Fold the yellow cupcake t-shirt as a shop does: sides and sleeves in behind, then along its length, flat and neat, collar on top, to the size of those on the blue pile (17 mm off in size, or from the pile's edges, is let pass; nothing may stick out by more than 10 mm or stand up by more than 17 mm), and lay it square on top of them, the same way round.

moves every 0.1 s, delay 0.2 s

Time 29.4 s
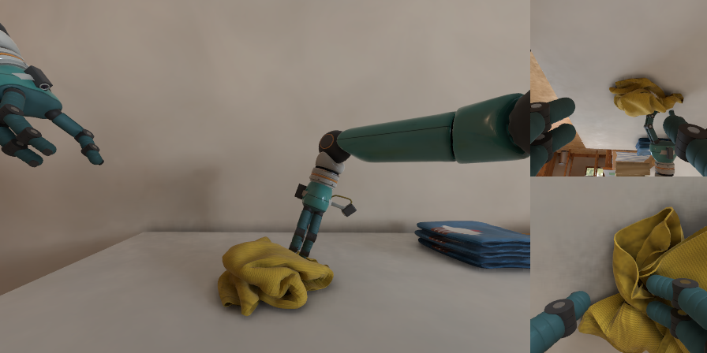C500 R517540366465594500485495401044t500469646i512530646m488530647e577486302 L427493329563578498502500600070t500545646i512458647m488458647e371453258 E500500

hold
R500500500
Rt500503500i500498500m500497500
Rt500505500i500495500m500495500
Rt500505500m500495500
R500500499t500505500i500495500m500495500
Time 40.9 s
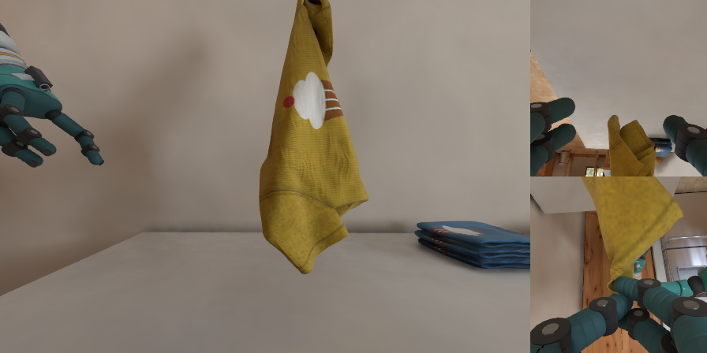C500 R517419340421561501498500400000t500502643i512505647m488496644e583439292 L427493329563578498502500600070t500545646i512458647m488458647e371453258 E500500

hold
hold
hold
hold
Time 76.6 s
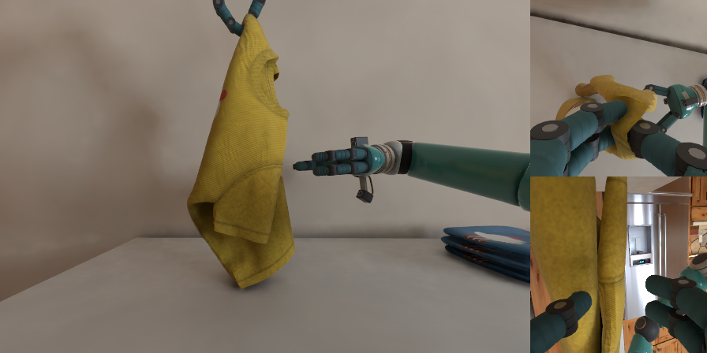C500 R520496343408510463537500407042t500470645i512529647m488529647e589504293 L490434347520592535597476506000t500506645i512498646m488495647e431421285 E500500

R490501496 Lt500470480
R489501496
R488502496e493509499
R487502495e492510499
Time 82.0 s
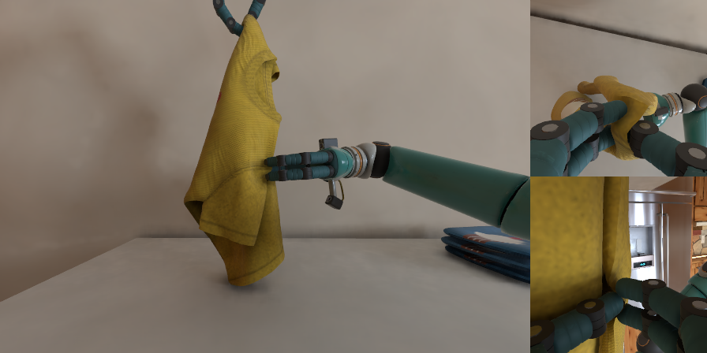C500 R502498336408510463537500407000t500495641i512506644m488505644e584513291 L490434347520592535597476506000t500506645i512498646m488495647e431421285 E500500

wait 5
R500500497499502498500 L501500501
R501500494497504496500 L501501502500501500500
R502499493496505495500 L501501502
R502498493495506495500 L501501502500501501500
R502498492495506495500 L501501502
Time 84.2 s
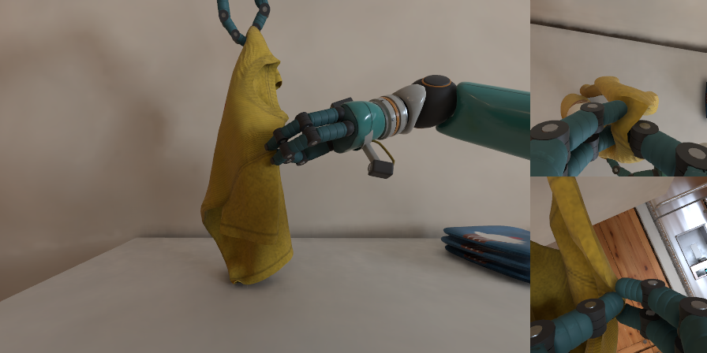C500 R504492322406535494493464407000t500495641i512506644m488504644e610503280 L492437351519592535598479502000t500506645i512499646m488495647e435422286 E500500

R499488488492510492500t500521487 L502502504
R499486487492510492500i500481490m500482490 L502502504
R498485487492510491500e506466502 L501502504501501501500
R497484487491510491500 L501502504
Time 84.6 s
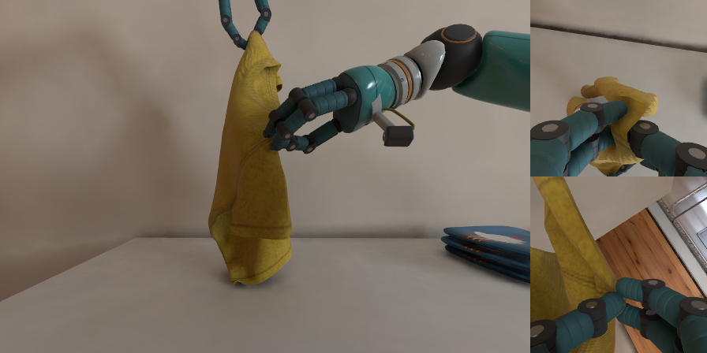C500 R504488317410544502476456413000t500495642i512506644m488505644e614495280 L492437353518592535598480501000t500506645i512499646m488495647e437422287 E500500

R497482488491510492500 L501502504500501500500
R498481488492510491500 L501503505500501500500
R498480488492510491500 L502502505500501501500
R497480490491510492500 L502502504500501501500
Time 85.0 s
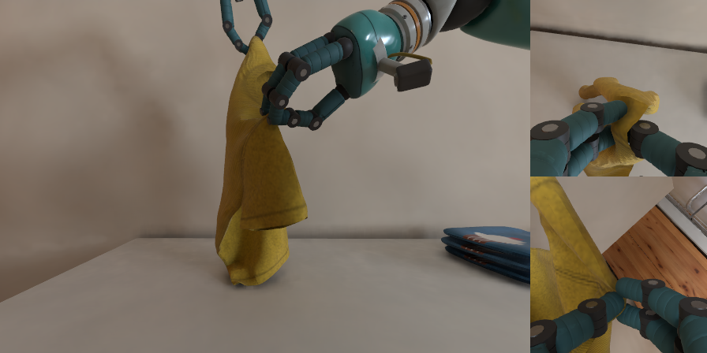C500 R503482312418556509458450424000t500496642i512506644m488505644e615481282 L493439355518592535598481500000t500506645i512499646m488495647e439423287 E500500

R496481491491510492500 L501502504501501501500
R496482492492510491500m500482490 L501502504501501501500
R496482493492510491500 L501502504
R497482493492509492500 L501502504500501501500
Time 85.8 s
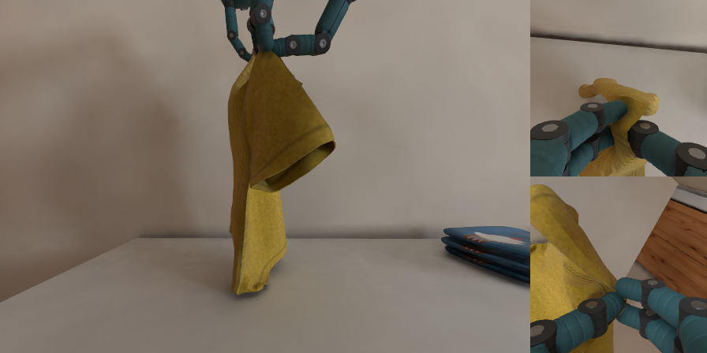C500 R500465304440579514425451456000t500496641i512506644m488504645e601455289 L494441359517592535599483497000t500506645i512499646m488495647e444424289 E500500

R496483496493509493500 L501501503
R496484496493508493500e481477501 L501501503500501501500
R496484497494508493500e481478500 L501502504
R496484497494508494500e483480499 L501501504500501500500
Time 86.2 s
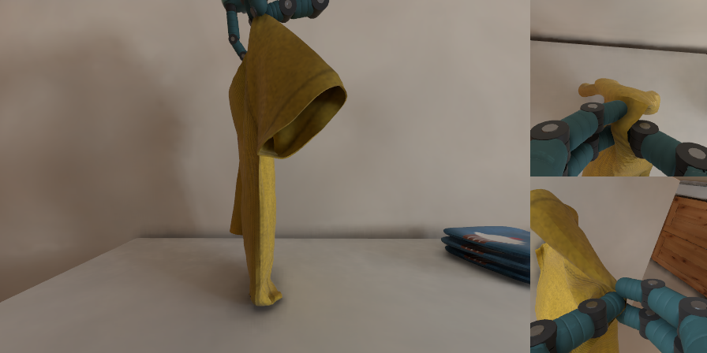C500 R499458303449585513416454470000t500496641i512506644m488504645e595448291 L494441360516592535599484496000t500506645i512499646m488495647e445425289 E500500

R496485497494507494500 L501501503
R497486498495507494500 L501501502501501501500
R497487499495506494500 L501502503
R497487499495506495500 L501501503
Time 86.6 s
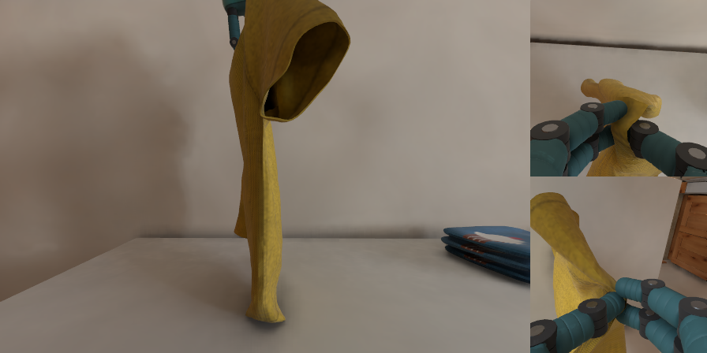C500 R498452301459591510409461484000t500496641i512506644m488504645e587438291 L495442362516592535599485495000t500506645i512499646m488495647e447425289 E500500

R497488499496506496500i500481490 L501501503
R497489499496505496500 L501501502500501500500
R497490499496504496500 L501501501500501501500
R498494500498503497500
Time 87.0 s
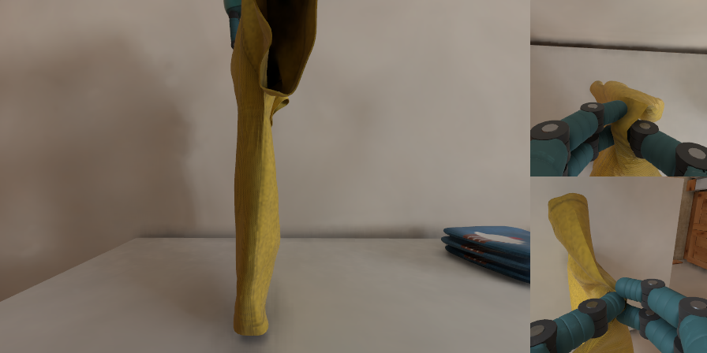C500 R497446301467594507406467495000t500496641i512506644m488504645e580433290 L495442363516592535599485494000t500506645i512499646m488495647e449426289 E500500

hold
hold
hold
hold
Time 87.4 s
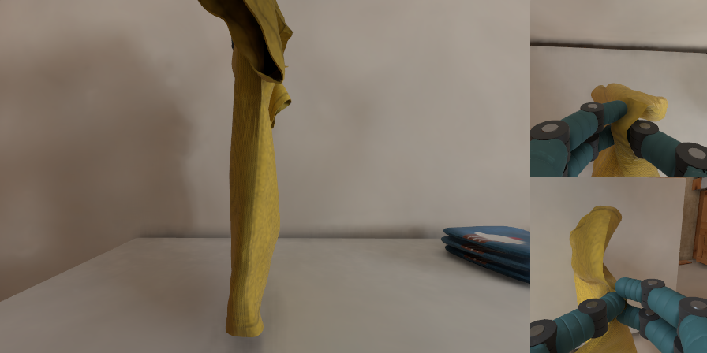C500 R496444301470595505405470499000t500496641i512506644m488504645e576430290 L495443363515592535599486494000t500506645i512499646m488495647e450426289 E500500

hold
hold
hold
hold
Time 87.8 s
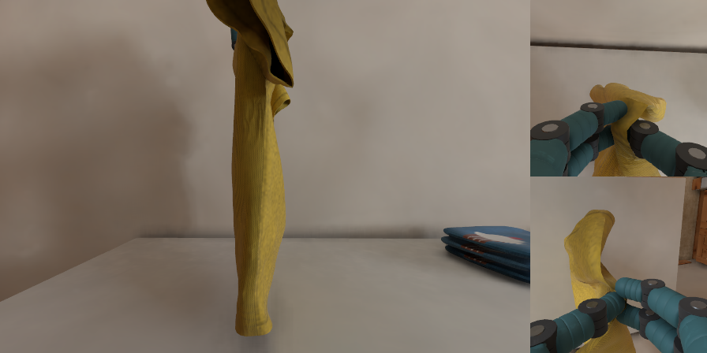C500 R496444301470595505405470499000t500496641i512506644m488504645e576430290 L495443363515592535599486494000t500506645i512499646m488495647e450426289 E500500

hold
hold
hold
hold
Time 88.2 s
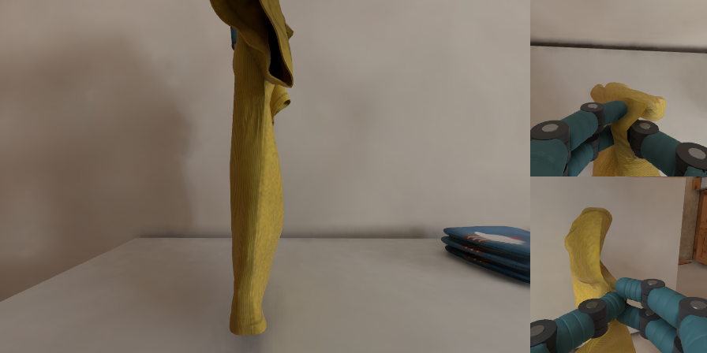C500 R496444301470595505405470499000t500496641i512506644m488504645e576430290 L495443363515592535599486494000t500506645i512499646m488495647e450426289 E500500

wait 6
R504500500 L504501500500501499500
R508501499 L509502500501501498500
R512502499500500499500 L512502500502501498500
R513502499 L512501500502501498500
R513501499501500498500 L513502500502501498500
R514502499 L515503500502501498500
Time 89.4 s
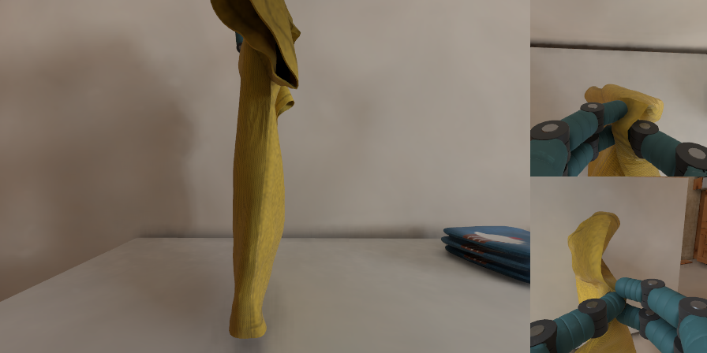C500 R499445301471595506404471499000t500496641i512506644m488504645e579431289 L499443363517591536598484493000t500506645i512499646m488495647e450426289 E500500

R515502499501500499500 L516503499502502497500
R517502499501500498500e514500494 L517503499502502497500
R518502498e517496490 L517503500502502497500
R518502498501501498500e518495488 L518503499503502497500
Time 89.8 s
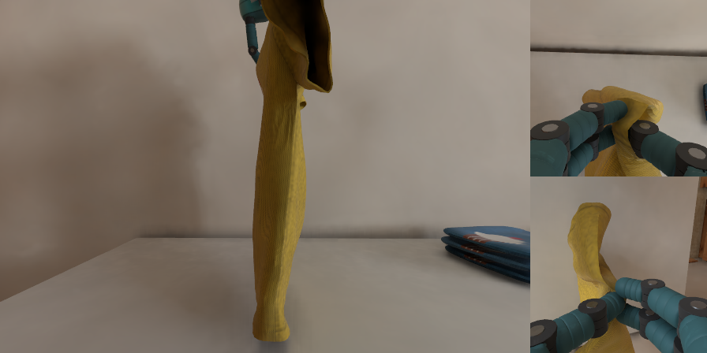C500 R506446300473596507404473499000t500496641i512506644m488504645e585432287 L506444363522589539598480490000t500506645i512499646m488495647e451427290 E500500

R518502498e517497490 L519503499503502497500
R519502499501500498500 L519504500502501497500
R519502499501500498500 L520503500502502496500
R520503499501500498500 L519504500503502496500
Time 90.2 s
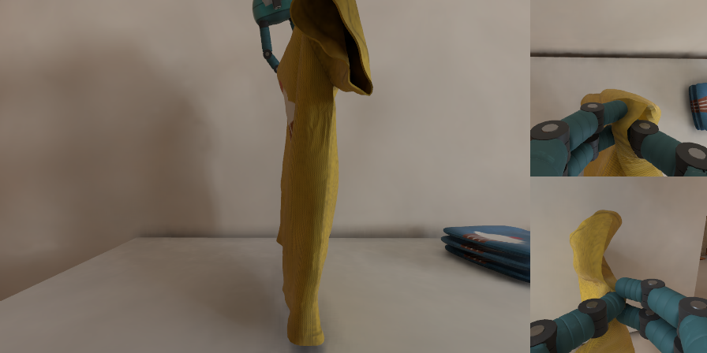C500 R513447300475596509403475499000t500496641i512506644m488504645e591430284 L513445363526587541596477487000t500506645i512499646m488495647e452428291 E500500

R520503499501500498500 L519503500503502496500
R519502498501500498500 L520503499503502497500
R519502498501500498500 L520503499503502497500
R519502499501501498500 L519503499503502497500
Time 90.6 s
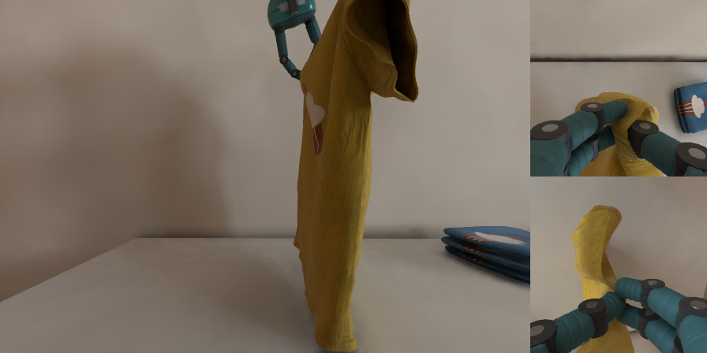C500 R522448299477597510403477498000t500496641i512506644m488504645e597432281 L522447363532584544595472484000t500506645i512499646m488495647e454430291 E500500

R519503499501500498500e514502490 L518503500502502497500
R518502498501500498500e515499486 L518504500502502497500
R517502498e515497484 L518503500503501497500
R516502498501500498500 L517502500503501497500
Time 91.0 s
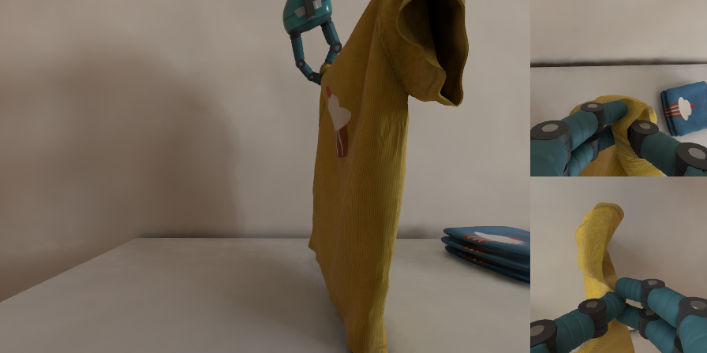C500 R530449299480597512402480498000t500496641i512506644m488504645e603434278 L530448362537581546593469480000t500506645i512499646m488495647e457431291 E500500

R516502499 L516503499502501497500
R515502500501500499500 L515504500502502497500
R514502499501500499500 L514502500502502497500
R512501498 L512502499502501498500
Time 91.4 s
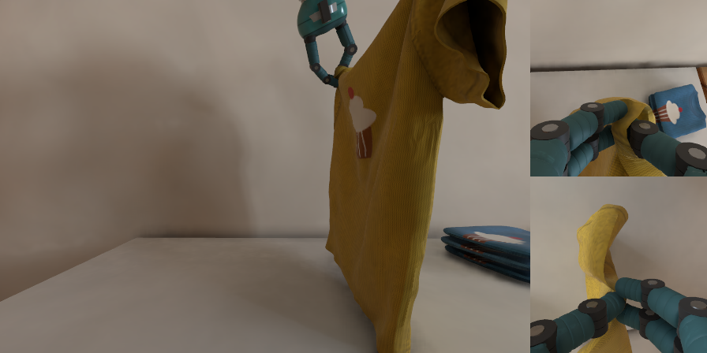C500 R538450298482597514402482498000t500496641i512506644m488504645e609433272 L538449363541577548591466477000t500506645i512499646m488495647e460432292 E500500

R511501499500501499500 L511502499502501498500
R510501500500501498500 L510502500
hold
hold
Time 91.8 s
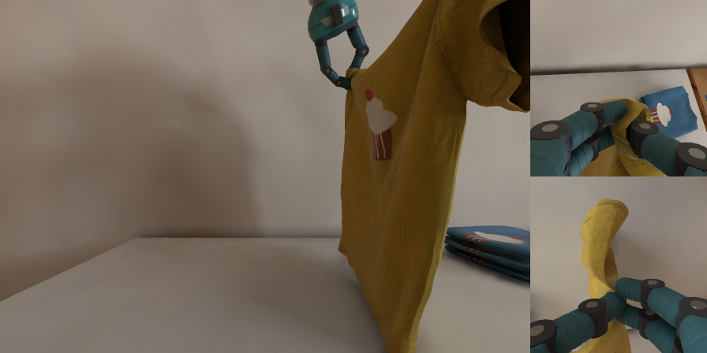C500 R543450298483598515401483498000t500496641i512506644m488504645e613435270 L543450362545574549589463474000t500506645i512498646m488495647e462434292 E500500

hold
R500500500
hold
hold
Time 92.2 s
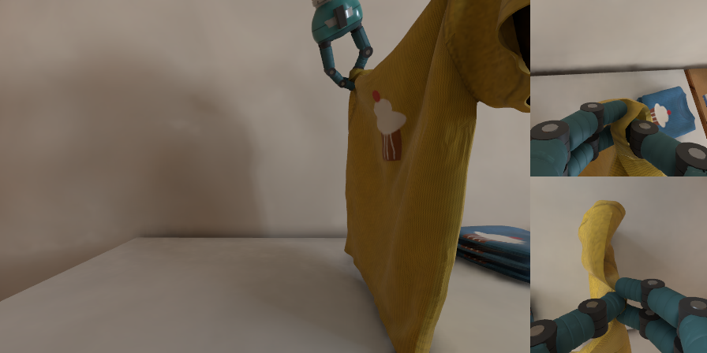C500 R545450298485598515401485499000t500496641i512506644m488504645e613435269 L545451362545574549589463474000t500506645i512498646m488495647e463434292 E500500

hold
hold
hold
hold
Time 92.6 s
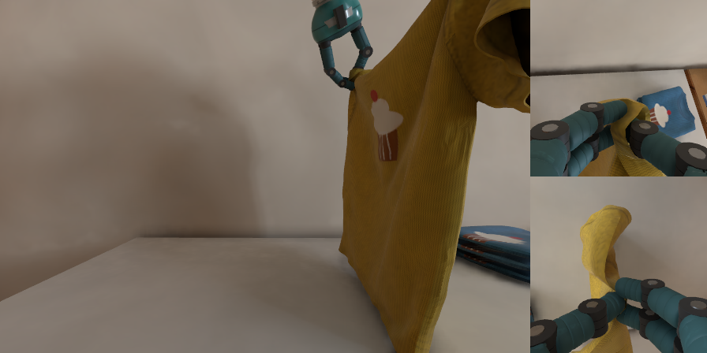C500 R545450298485598515401485499000t500496641i512506644m488504645e613435269 L545451362545574549589463474000t500506645i512498646m488495647e463434292 E500500

hold
hold
hold
hold
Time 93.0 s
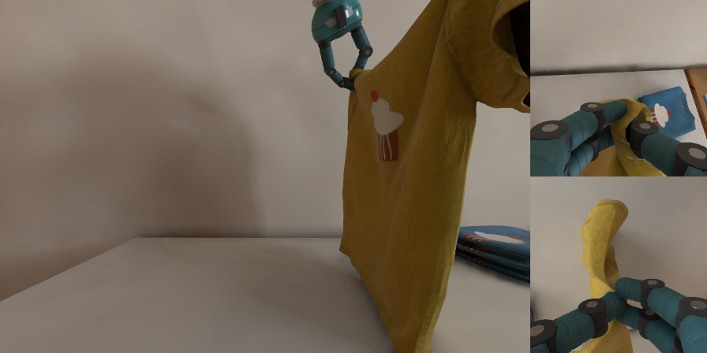C500 R545450298485598515401485499000t500496641i512506644m488504645e613435269 L545451362545574549589463474000t500506645i512498646m488495647e463434292 E500500

hold
R495505499 L496504500
R491509499500500499500 L492509500499500500500
R488512500 L488512501498499500500
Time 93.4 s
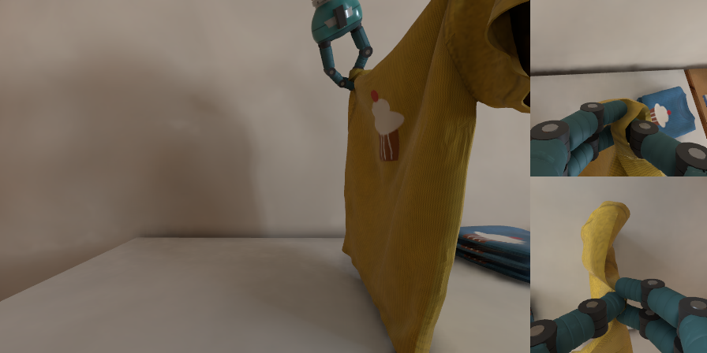C500 R545450298485598515401485499000t500496641i512506644m488504645e613435269 L545451362545574549589463474000t500506645i512498646m488495647e463434292 E500500

R487512501499500498500 L487512501497499501500
R487513500 L487513500497500501500
R486514499499500498500 L487514499497500501500
R485514500499500498500e491497507 L485514500497499501500
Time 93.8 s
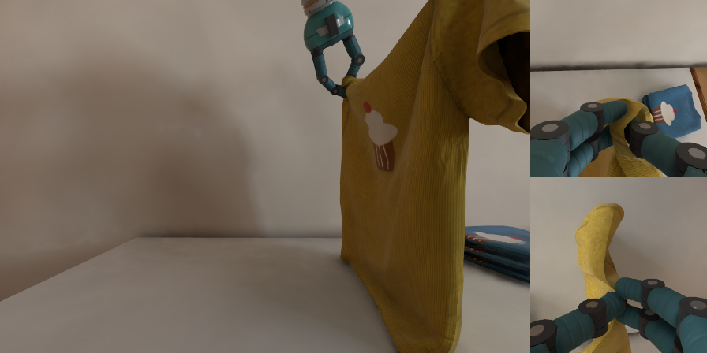C500 R540456298487598514401487499000t500496641i512506644m488504645e610436273 L540456363544576548590463476000t500506645i512498646m488495647e455436294 E500500

R483515500499500498500 L485514500497499501500
R482515500499500499500 L483515501497500501500
R482516500499500499500 L483516501497500501500
R482516500499500499500 L482516501497500501500
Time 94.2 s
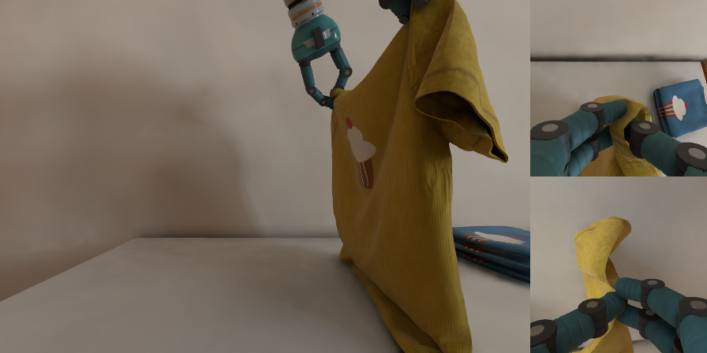C500 R534462297490599513401490499000t500496641i512506644m488504645e607435275 L534461362543578545590463479000t500506645i512498646m488495647e450437296 E500500

R481517500499501498500 L481517500496500501500
R479517500499501498500 L480516500496500500500
R478517500499500499500 L479517501496500500500
R478518500499500499500 L479517501496500501500e481505500
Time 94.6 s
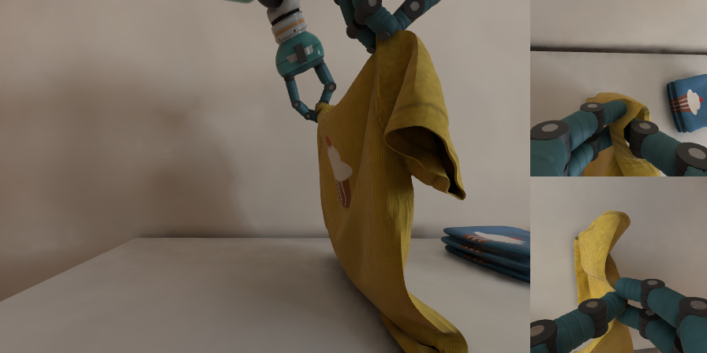C500 R526469297492599511400492500000t500496641i512506644m488504645e601436281 L526469362542581541591463481000t500506645i512498646m488495647e442440298 E500500

R478519500498500498500 L479518501496500501500
R478519500 L478518500496500501500
R476519500499500498500e478500511 L477519500496500501500
R476519500499500498500 L476519501496499501500
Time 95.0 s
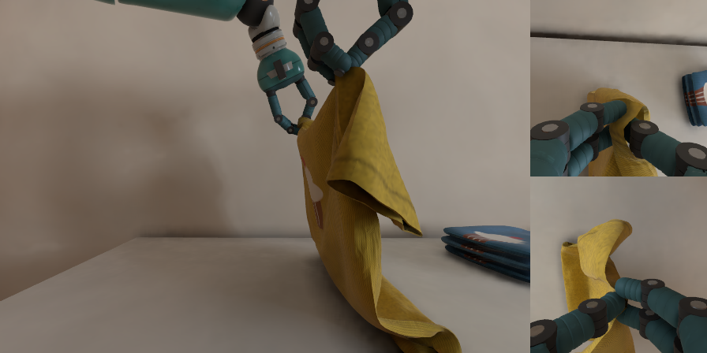C500 R516477297495599509400495500000t500496641i512506644m488504645e592437287 L517476363541583537591463483000t500506645i512498646m488495647e434443299 E500500

R476519500499500498500 L476519501496499501500
R476520501498500499500 L477521501496500501500
R476520501498500499500 L477521501496500501500
R476521500499501498500 L476520501495500500500
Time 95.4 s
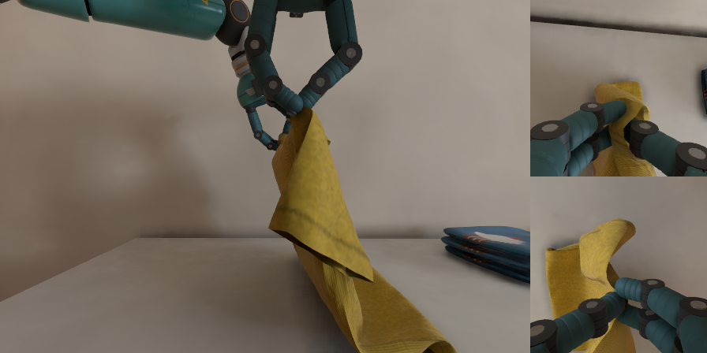C500 R506486297498600508400498500000t500496641i512506644m488504645e582438292 L507485363540586532592463486000t500506645i512498646m488495647e426447299 E500500

R475521500499500498500 L476520501495500500500
R475521500499500498500 L477521501496500500500
R476521500499500498500 L477522501497500499500
R476521500500500498500 L477522500497501498500
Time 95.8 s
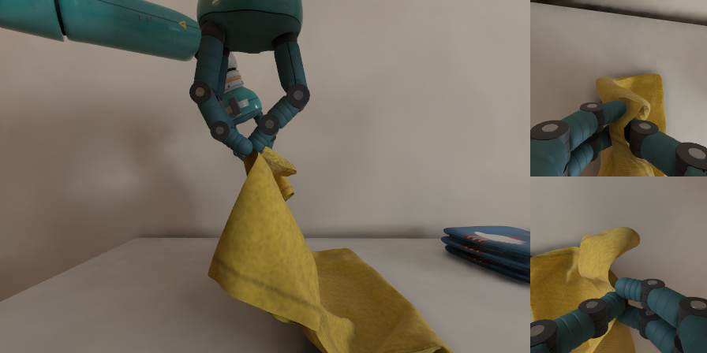C500 R495495297500600505400500500000t500496641i512506644m488504645e570442297 L496494363539588526592462488000t500506645i512498646m488495647e418452298 E500500

R477522500499500498500e473506503 L477521501496500498500
R477521500499500498500e473507502 L478521501496500499500
R477521500499500498500 L479521501497501499500
R477521500499500498500 L478522501497501499500
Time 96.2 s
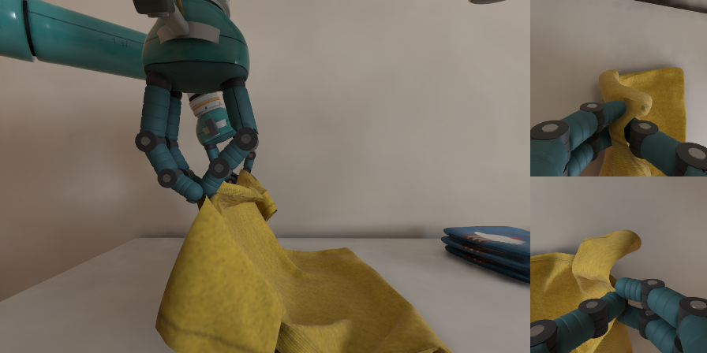C500 R484504297504600504400504500000t500496641i512506644m488504645e557445299 L486504363541589522591460490000t500506645i512498647m488495647e411458297 E500500

R477520500500500498500 L478521501497500499500
R478520500500500498500 L479521501496500499500
R479520500499500498500 L480520500496500498500
R479519500 L480519500497500498500
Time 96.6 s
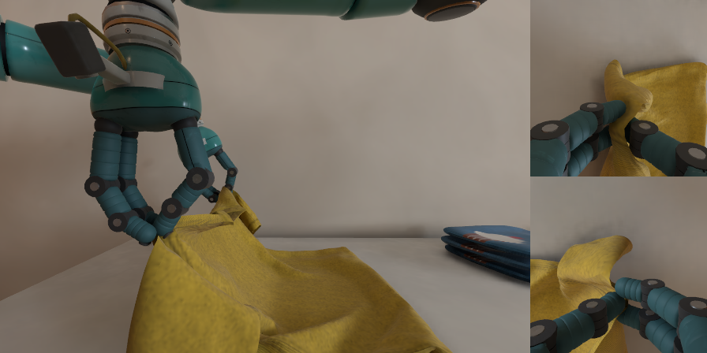C500 R474513297508600502400508500000t500496641i512506644m488504645e545450300 L477513363543589517590458491000t500506645i512498647m488495647e405463296 E500500

R479519500499500499500 L480519501497500499500e492507496
R480519500499500498500 L482519501497500499500
R481518500500500498500 L482519501497500499500
R482517500 L482518500
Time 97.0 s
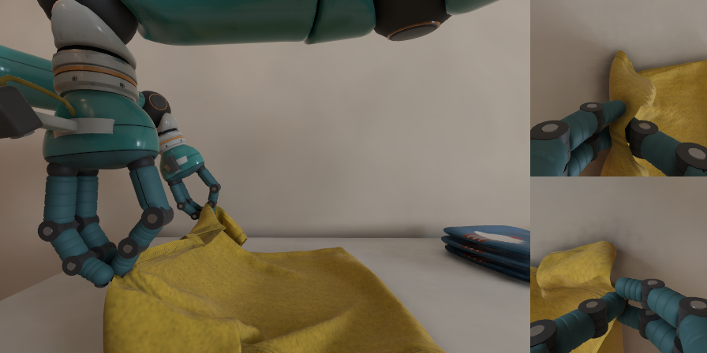C500 R465522297510599501401510500000t500496641i512506644m488504645e534456299 L468522363545589512589456494000t500506645i512498647m488495647e401468294 E500500

R482517500500500499500e479508492 L482516500498500499500
R483516500500500498500 L484516500
R484515501 L485516500498501499500
R485515500500500499500 L485515500498501499500
